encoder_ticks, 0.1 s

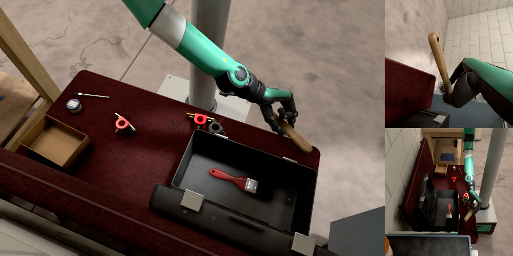R joints -91 -26 84 -82 9 14, 62 344 143, 41 64 -65, -84 55 1, 11, tips 22 36 153, 24 81 154, 9 54 81. Camera 543 188 844, -46 -15 -88, -36 93 2
1014,1747,2998,1115,2155,2209,11,22,36,153,24,81,154,9,54,81

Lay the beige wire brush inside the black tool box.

967,1713,3069,1094,2049,2291,0,23,54,148,26,63,149,9,56,79
